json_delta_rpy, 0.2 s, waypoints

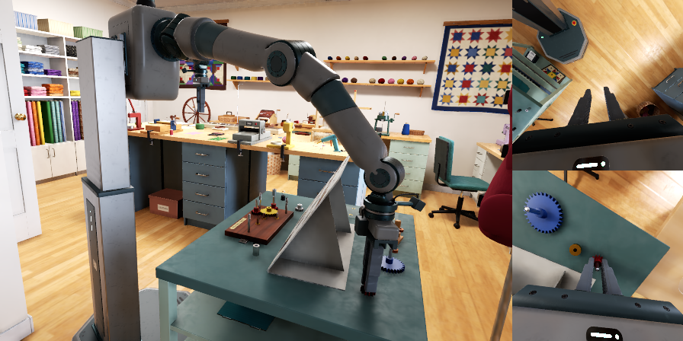R 200 -898 25, 0 0 -100, -68 -73 0, 18. L 440 278 339, 0 0 -100, 21 98 0, 31. Base. Camera -433 -1224 442, 63 74 -24, 77 -64 4

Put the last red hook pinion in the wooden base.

{"right": {"position": {"x": 0.2, "y": 0.3, "z": 0.2}, "rotation": {"roll": 0.0, "pitch": 0.4, "yaw": -0.5}, "grip": 0.00}, "left": {"position": {"x": -0.3, "y": 0.0, "z": 0.2}}, "base": {"forward": 0.1, "left": 0.1, "turn_left": 0.1}}
